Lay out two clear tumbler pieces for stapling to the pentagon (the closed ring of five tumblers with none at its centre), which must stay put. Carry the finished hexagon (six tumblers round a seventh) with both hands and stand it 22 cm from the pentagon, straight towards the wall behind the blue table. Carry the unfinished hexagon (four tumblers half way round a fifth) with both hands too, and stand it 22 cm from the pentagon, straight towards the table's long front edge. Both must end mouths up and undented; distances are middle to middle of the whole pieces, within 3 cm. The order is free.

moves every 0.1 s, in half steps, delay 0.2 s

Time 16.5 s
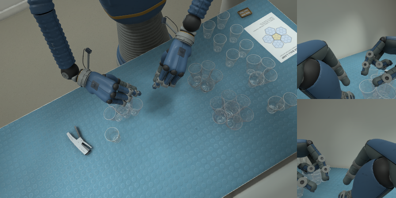C565 R453741371576565508547454424008t526550698i529599700m511570619r481565606e377625442 L480741382444577468499538593007t526449698i529401700m511430619r482435606e567634502

R377516513503502492500 L384510507498506502500
R393514512 L400510507498506502500
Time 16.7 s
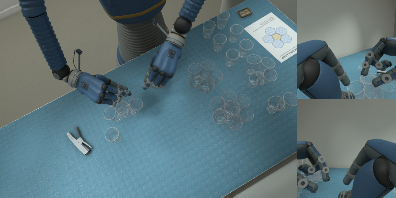C565 R439743373578562507544453423008t526550698i529599700m511570619r481565606e366628441 L466743382442576469501539592007t526449698i529401700m511430619r482435606e556635496

R421510510502500496500 L426504505
R446506508 L452502506
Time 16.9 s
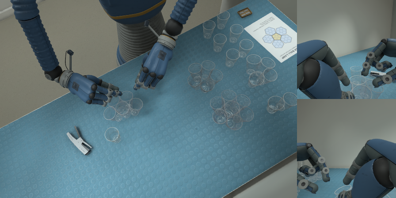C565 R430744373579560507542453423008t526550698i529599700m511570619r481565606e362629441 L458744383441575470502539592007t526449698i529401700m511430619r482435606e552636494

R472502506 L478498504
hold
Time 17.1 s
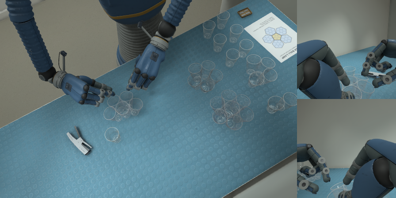C565 R422745374580559507541452422008t526550698i529599700m511570619r481565606e357631441 L450745383441575470503539592007t526449698i529401700m511430619r482435606e547636491

hold
hold
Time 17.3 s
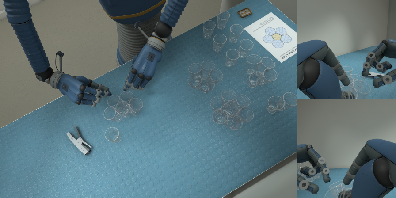C565 R419746374581558507541452423008t526550698i529599700m511570619r481565606e356632441 L447745383441575470503539592007t526449698i529401700m511430619r482435606e544636491

hold
L498496504
